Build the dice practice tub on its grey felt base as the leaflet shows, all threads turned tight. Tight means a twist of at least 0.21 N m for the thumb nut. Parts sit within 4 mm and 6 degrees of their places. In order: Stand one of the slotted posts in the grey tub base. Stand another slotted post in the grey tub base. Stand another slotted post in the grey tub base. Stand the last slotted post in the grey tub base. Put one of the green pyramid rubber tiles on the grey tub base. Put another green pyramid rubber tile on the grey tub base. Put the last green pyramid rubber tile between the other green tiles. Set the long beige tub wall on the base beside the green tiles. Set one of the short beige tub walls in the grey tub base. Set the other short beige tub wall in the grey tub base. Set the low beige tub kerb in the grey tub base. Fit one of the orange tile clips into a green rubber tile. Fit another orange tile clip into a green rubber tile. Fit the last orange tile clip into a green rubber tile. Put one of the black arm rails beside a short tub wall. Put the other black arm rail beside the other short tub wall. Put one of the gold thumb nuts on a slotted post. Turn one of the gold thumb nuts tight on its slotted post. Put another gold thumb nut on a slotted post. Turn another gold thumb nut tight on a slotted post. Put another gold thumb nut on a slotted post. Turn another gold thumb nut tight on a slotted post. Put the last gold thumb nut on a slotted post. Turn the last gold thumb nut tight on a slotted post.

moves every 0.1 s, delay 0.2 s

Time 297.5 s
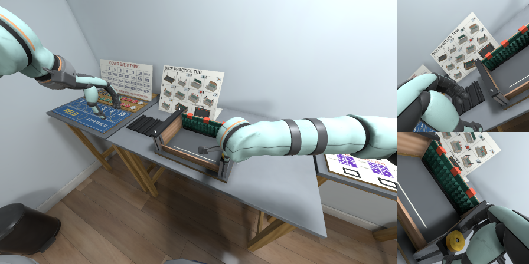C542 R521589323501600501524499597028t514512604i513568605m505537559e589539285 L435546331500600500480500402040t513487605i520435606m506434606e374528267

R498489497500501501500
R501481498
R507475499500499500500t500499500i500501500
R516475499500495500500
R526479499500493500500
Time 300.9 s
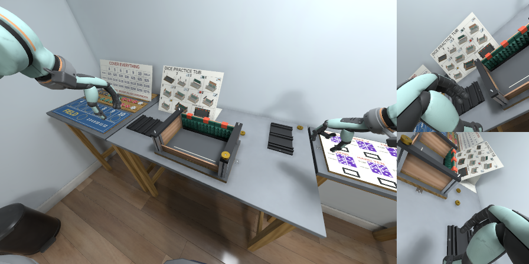C542 R598578324500600499450500587028t513512604i513567605m505537562e630544234 L435546331500600500480500402040t513487605i520435606m506434606e373529268

B543512542
B550514549
B552515552
B550515550
B542513542
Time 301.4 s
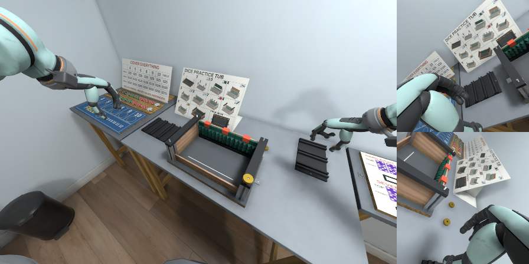C542 R597579324500600499450501587028t513512604i513567605m505537562e630545229 L435546331500600500480500402040t513487605i520435606m506434606e374529267

B531509531
B517504517
hold
hold
hold
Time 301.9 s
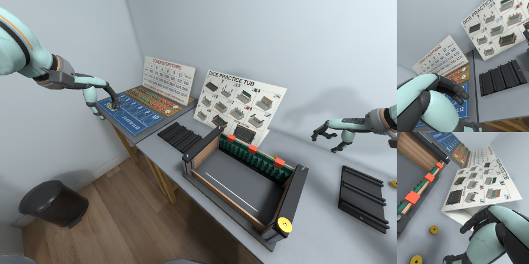C542 R598578322500600499450501587028t513512604i513567605m505537562e631544231 L435546330501600499479500402040t513487605i520435606m506434606e374527264

hold
hold
hold
hold
hold
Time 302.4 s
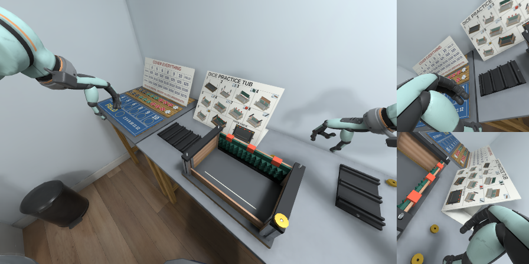C542 R598579324500600499450501587028t513512604i513567605m505537562e630545235 L435546331500600500480500402040t513487605i520435606m506434606e373529268

hold
hold
R500504500
R499511501
R499517500
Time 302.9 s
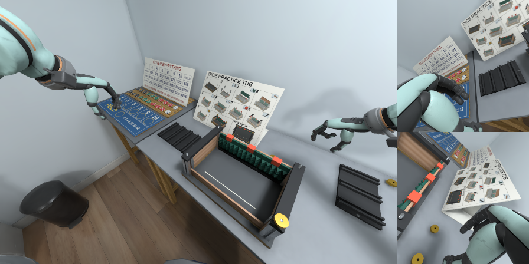C542 R598579324500600500450500587028t513512604i513567605m505537562e630544235 L435546331500600500480500402040t513487605i520435606m506434606e373529268

R500524500500499500500
R500531500501499500500
R500537500
R500540501
R501540501500499499500
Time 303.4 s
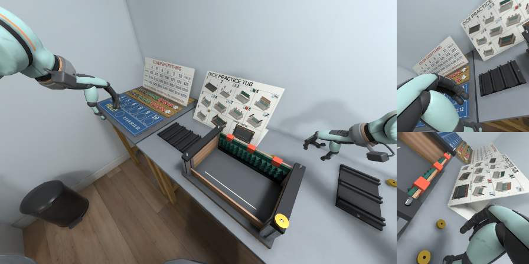C542 R598593324500600500450500586028t513512604i513567605m505537562e630550235 L435546331500600500480500402040t513487605i520435606m506434606e373529268

R500534500
R499527499
R500519498501500500500
R500512498
R500505499
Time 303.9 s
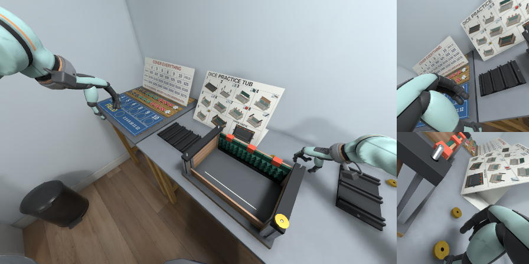C542 R598612325500600500449500586028t513512604i513567605m505537562e629560235 L435546331500600500480500402040t513487605i520435606m506434606e373529267

hold
hold
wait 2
R500503499
R500507499
R499511499
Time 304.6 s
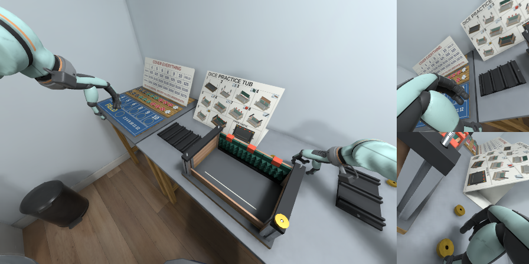C542 R598615325500600500449500586028t513512604i513567605m505537562e629562235 L435546331500600500480500402040t513487605i520435606m506434606e373529268

R499514499t500502500i500498500
R500512499t500504500i500496500
R500508500t500502500i500498500
R500504499500500500500t500505500i500495500
Rt499500500i500501500
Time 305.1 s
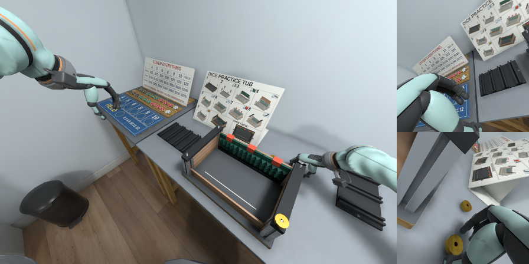C542 R598621325500600500449500586026t513513604i513566605m505537562e628565236 L435546331500600500480500402040t513487605i520435606m506434606e373529267

Ri500501500
Rt500501500i500497500
Rt500504500i500495500
Ri500494500
Rt500504500i500494500
Rt500504500i500494500
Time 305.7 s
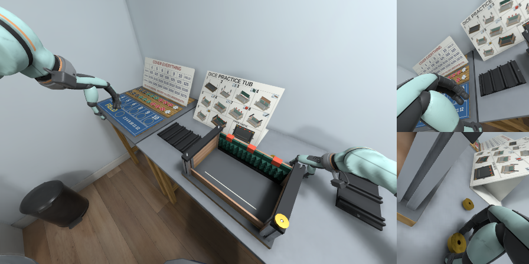C542 R598623325500600500449500586019t513517604i513561606m505537562e628566236 L435546331500600500480500402040t513487605i520435606m506434606e373529268

Rt500504500i500496500
Rt500504499i500495498
Rt501509498i502490497m500500498
Rt501513497i502486496m500500497
hold
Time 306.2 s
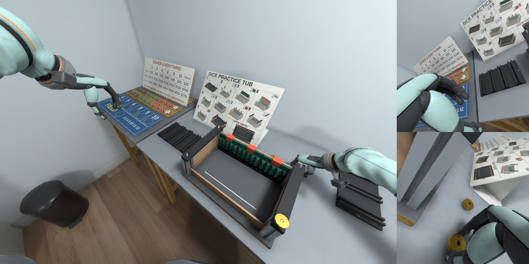C542 R598623325500600500449500586015t513519605i512557605m506537562e628566236 L435546331500600500480500402040t513487605i520435606m506434606e373529268

Rt501514497m500500497
Rm500500497
hold
R499497499
R499492499m500500497
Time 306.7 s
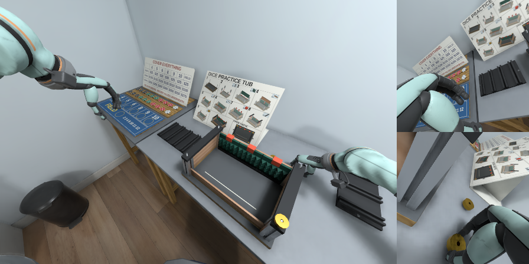C542 R598623325500600500449500586014t513520604i513556605m506537558e628566236 L435546331500600500480500402040t513487605i520435606m506434606e373529268

R500486499
R500477500
R500469500m500500498
R500462499
R498456499
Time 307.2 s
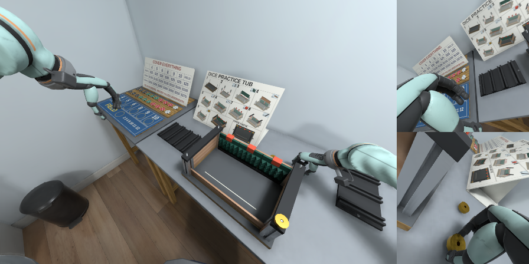C542 R598615325500600500449500586014t513520604i513556605m506537555e629561235 L435546331500600500480500402040t513487605i520435606m506434606e373529267

R494455499500499500500m500501499
R487458499500498500500
R477465499499497500500
R468471499499495500500
R462479499500494501500
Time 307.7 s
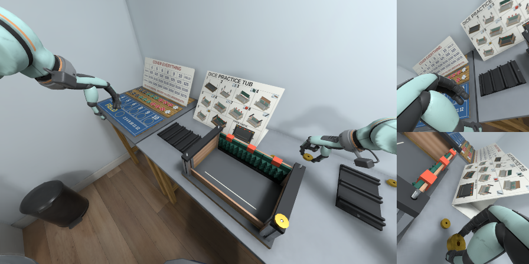C542 R595595325500600500447500585015t513520604i513556605m506538553e629553236 L435546331500600500480500402040t513487605i520435606m506434606e373529268

R459486500500494501500
R455490500500494500500
R452492499500493500500
R451492499501492501500
R449492499500492501500
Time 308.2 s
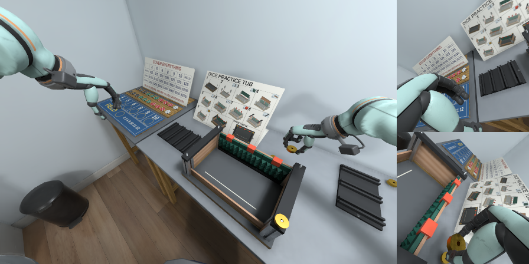C542 R571585325501600500438501578015t513520604i513556605m506538553e625551249 L435546331500600500480500402040t513487605i520435606m506434606e373529267

R448492499500493500500
R449493499500493500500
R449493499500492501500
R448492498500492501500
R449492499501492501500
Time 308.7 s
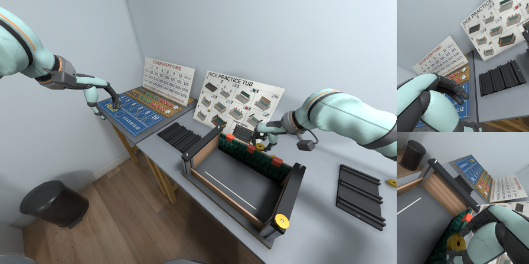C542 R545582326501600499428501570015t513520604i513556605m506538553e616552263 L435546331500600500480500402040t513487605i520435606m506434606e373529267

R450493499501493500500
R453493499500493500500
R456493498500493501500
R462494498501495501500
R468494499501495501500
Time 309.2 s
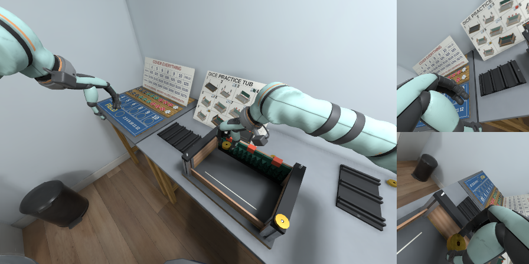C542 R517578326501600499419501558015t513520604i513556605m506538553e599550279 L435546331500600500480500402040t513487605i520435606m506434606e373528267

R471496499500495501500
R471498499500496501500
R471499499501496500500
R472502498501496500500
R476508498500496501500
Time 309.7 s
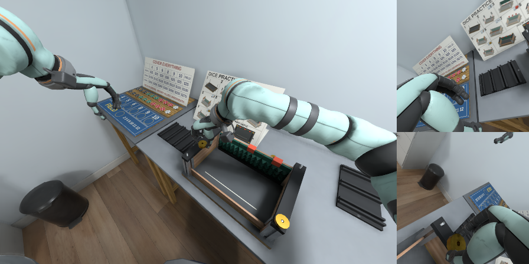C542 R496577326500600499413501550015t513520604i513556605m506538553e581548288 L435546331500600500480500402040t513487605i520435606m506434606e373528267

R481514499500497501500
R490515499
R497512498
R501506498
hold
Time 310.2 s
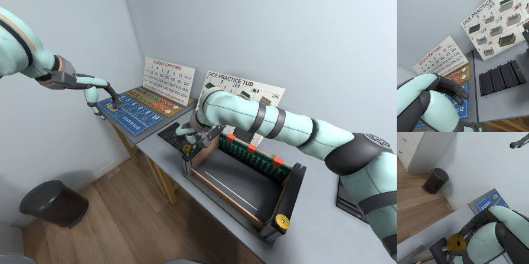C542 R486583326500600499411501545015t513520604i513556605m506538553e574552290 L435546331500600500480500402040t513487605i520435606m506434606e374528267

hold
hold
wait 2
R502498499
hold
hold
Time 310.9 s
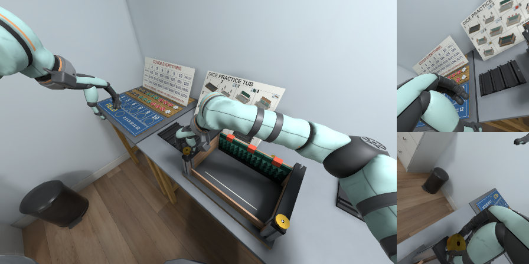C542 R486585326500600500411500545015t513520604i513556605m506538553e575554290 L435546331500600500480500402040t513487605i520435606m506434606e374528267

hold
R500500499501500499500
R499503499
R499504499
R500504499
R501504499
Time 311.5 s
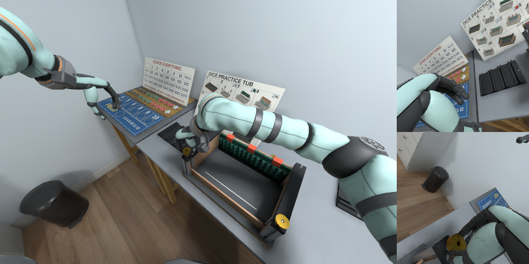C542 R486586326501600500411501545015t513520604i513556605m506538553e574554290 L435546331500600500480500402040t513487605i520435606m506434606e374528267

R501504499
R501502498
hold
hold
Rt500511498i501490498
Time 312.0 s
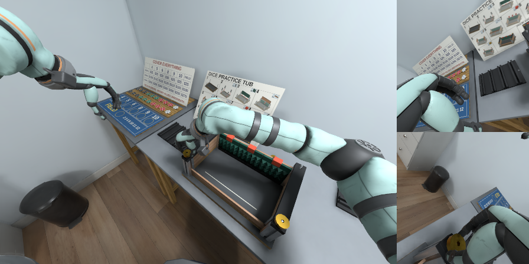C542 R486589326501600500411501545016t513519605i512557605m506538553e574556290 L435546331500600500480500402040t513487605i520435606m506434606e374528267

Rt500504499i500497499
Rt500499500i500501500
Ri500501500
Rt500498500i500502500
Rt500498500i500502500
R501499499t500495500i500506500m500500501
Rm500499505
Rt500498500m500498506
Rm500499506
R500498499m500500505
R496498501
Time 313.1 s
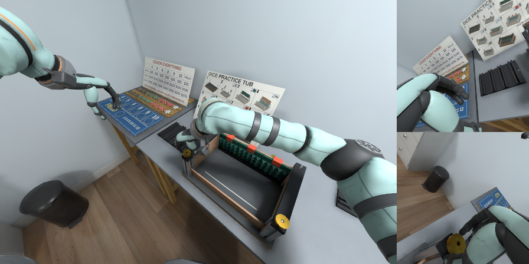C542 R486589326501600500411501545024t512514605i512564606m506537557e574556290 L435546331500600500480500402040t513487605i520435606m506434606e374528267

R491499502
R491499499500499500500m500500501
R492499495500498501500t501504500
R491499495501498501500t502508500
R489499496501498500500t502510500
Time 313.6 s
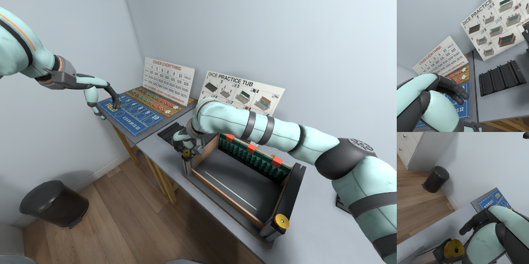C542 R483589327501600500410501544029t511508605i512564606m506537561e571555291 L435546331500600500480500402040t513487605i520435606m506434606e373528267

R488499501t501513499
R489499506500498500500t500514499
R494499510t497515499
R500499513500498501500t494511499
R506499512501498501500t493506499
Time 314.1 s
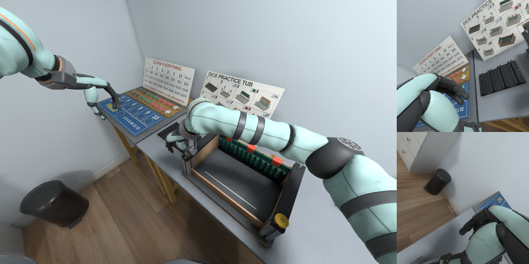C542 R477589327501600500409501541026t518512605i512564606m506536562e566556292 L435546331500600500480500402040t513487605i520435606m506434606e374529268

R511499509501498500500t493501499
R513498503t495497500
R513498497500498500500t497493501
R511499493500498500500t499490501
R508499490500498500500t501487502
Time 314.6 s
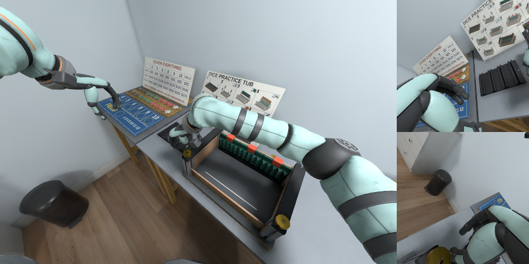C542 R480589332501600500408500539012t511526603i512564606m506536562e566556291 L435546330500600500480500402040t513487605i520435606m506434606e374529267

R505499488500498500500t504487502
R501498486t507488502
R497498486500499501500t510492501
R493498488500498500500t511497501
R490499492500498500500t510502501
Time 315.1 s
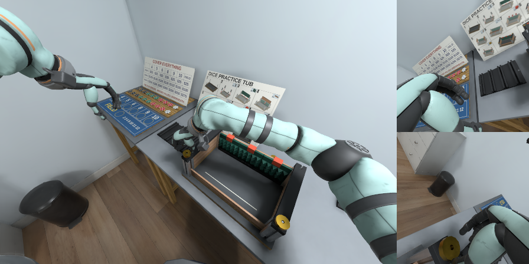C542 R483589327501600501406500535028t506510604i512564606m506536562e571557290 L435546330500600500479500402040t513487605i520435606m506434606e373528267

R489499496t507505500
R490499500500499500500t503508500
R491499504500498500500t500508500
R494499508500498500500t498508500
R498498511500498501500t496508500
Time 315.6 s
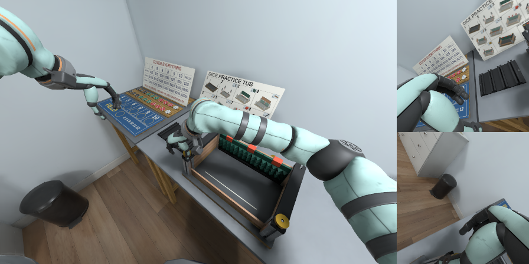C542 R478589326501600500405501532029t519509605i512564606m506536562e566557291 L435546331500600500480500402040t513487605i520435606m506434606e374529267

R504498512t492507500
R510499511501498500500t490503500
R514499506t489499500
R515500501500498500500t489493500
R514500495500497500500t491488501
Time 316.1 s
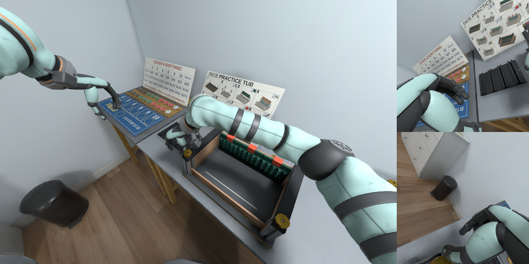C542 R478589331500600500404500530014t520524604i512564606m506536562e565557292 L435546331500600500480500402040t513487605i520435606m506434606e374529268

R512500491t495484502
R508499488500498500500t500482502
R503499486500498500500t504483502
R499499487t507489501
R495498489500499500500t510495501
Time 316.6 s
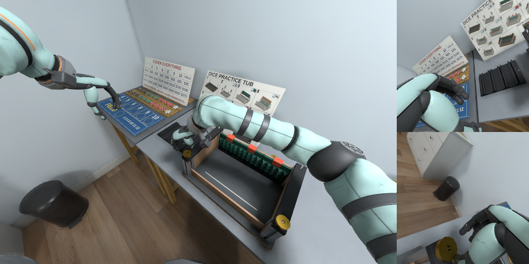C542 R483589329501600500403501526021t503517603i512564606m506536562e569558290 L435546330500600500480500402040t513487605i520435606m506434606e374528267

R492498491500498500500t509500500
R491499494500498500500t508505500
R490499499500498500500t505507500
R490499503500498500500t502509500
R493499508t499511500
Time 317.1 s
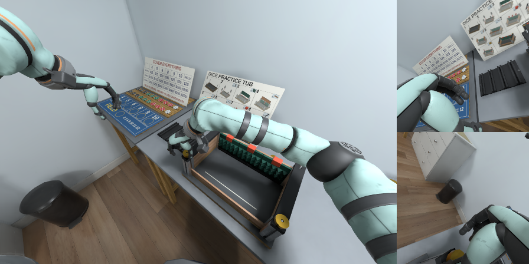C542 R480589324501600500403501523034t514504604i512564606m506536562e568558291 L435546331500600500480500402040t513487605i520435606m506434606e373528267

R496499511501498501500t497512500
R503499512t495511500
R509499512500498500500t492507500
R513500509500498500500t491501500
R515500503500498500500t489495501
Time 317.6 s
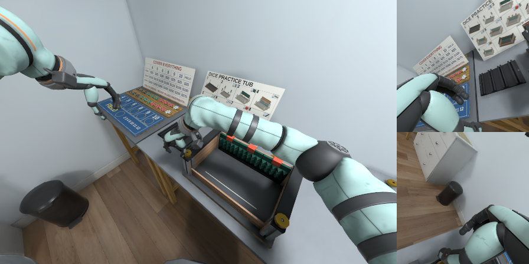C542 R477589329500600500402500520017t523521603i512564606m506536562e563558292 L435546331500600500480500402040t513487605i520435606m506434606e374529268

R515500497501498500500t487490502
R514500492501498500500t489484503
R510500489500498500500t493479503
R506501487500498500500t499477503
R502501487500498500500t506481502
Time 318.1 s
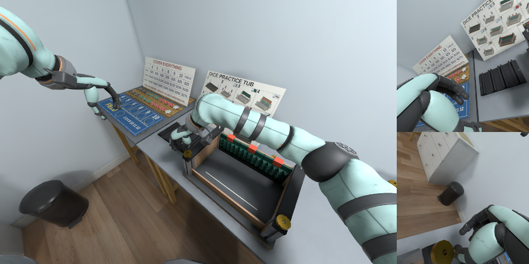C542 R482589329500600501401500517008t506530601i512564606m506536562e568558291 L436546330500600500480500402040t513487605i520435606m506434606e374529267

R497499488500498500500t510489501
R493498490500498500500t510496501
R490499493t508501500
R490499498499499500500t507506500
R490498502500498500500t504509500
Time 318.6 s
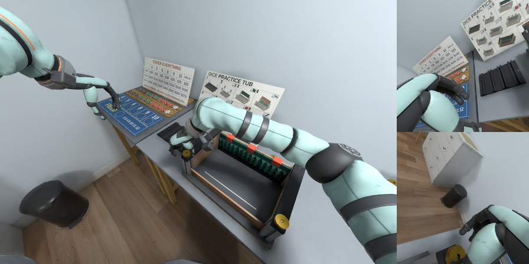C542 R481589324501600501401501513035t508503604i512564606m506536562e568559291 L435546331500600500480500402040t513487605i520435606m506434606e373528267

R491498507t502513500
R494498511500498500500t497515500
R500499513t493515500
R507499513501498501500t489513499
R512499510t487506500
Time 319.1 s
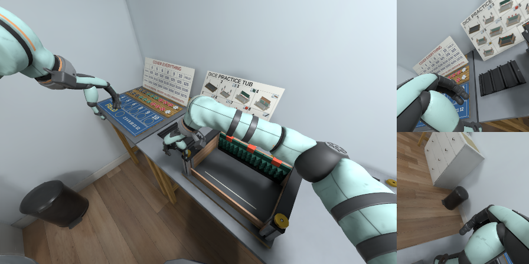C542 R476589326501600500401501510031t525507604i512564606m506536562e562559292 L435546331500600500480500402040t513487605i520435606m506434606e373529268

R515500505500498500500t487499500
R516500499500497500500t489494501
R514499493t492488502
R510499489501498500500t497484503
R508499489t501483503
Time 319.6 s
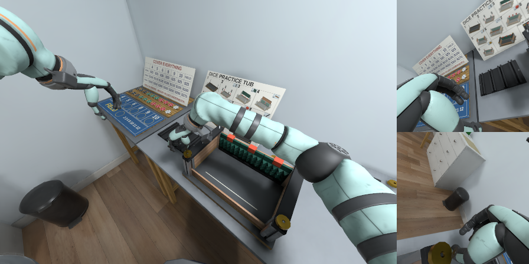C542 R481589329500600500400500507009t509529601i512564606m506536562e564559291 L436546331500600500480500402040t513487605i520435606m506434606e374529267

R510499491500499500500t505485502
R513499494t509491501
R509498497t510497501
Rt507503501
R501499500t504505501
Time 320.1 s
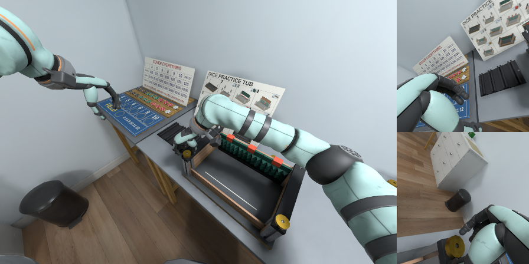C542 R486589326500600501400500505028t507509604i512564606m506536562e570560290 L435546330500600500480500402040t513487605i520435606m506434606e373528267

Rt501505500
hold
R496499499
R491499498499500500500
R491499495
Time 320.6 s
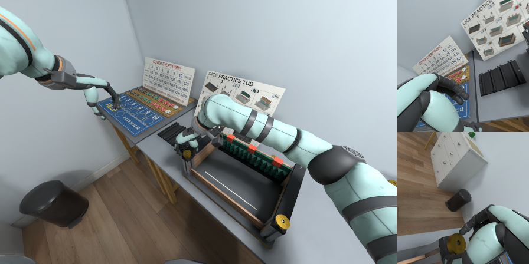C542 R486590326500600501400500505024t513514605i512564606m506536562e570560290 L435546331500600500480500402040t513487605i520435606m506434606e374528267

R494499491
R492498489t502506500
R489498491t503508500
R486499495t502511499
R485499501t500513499
